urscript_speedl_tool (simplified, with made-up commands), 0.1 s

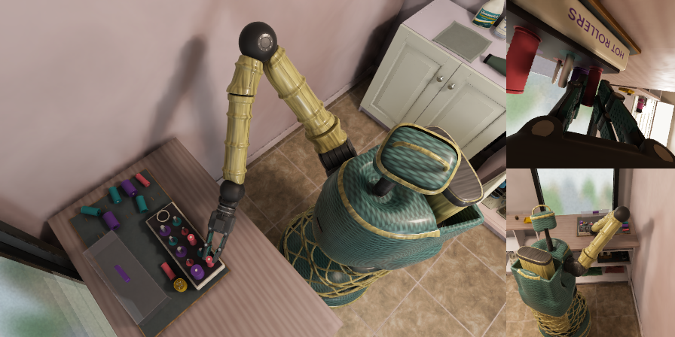R -108 1109 253, -29 42 -86, 95 0 -32, 22. Base. Camera 1212, 3 88 47, 100 -3 0

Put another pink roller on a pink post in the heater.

speedl(in_tool([0.011, -0.001, 0.004, 0.00, 0.00, 0.00]), a=5)
rq_move(223)
set_base([0.000, 0.000, 0.00])
